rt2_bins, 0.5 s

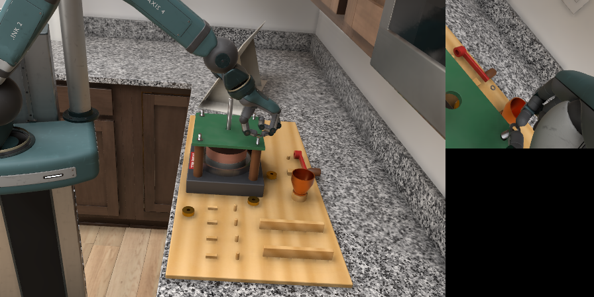R 158 583 1087, 3 0 -100, 15 99 0, 3, tips 18 33 106, 18 58 108, 6 44 65. Base. Camera 980 180 1556, -82 31 -49, 31 95 8

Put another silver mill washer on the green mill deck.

0 127 128 124 128 128 128 253 128 127 129 128 129 128 128 128 130 128 128 128
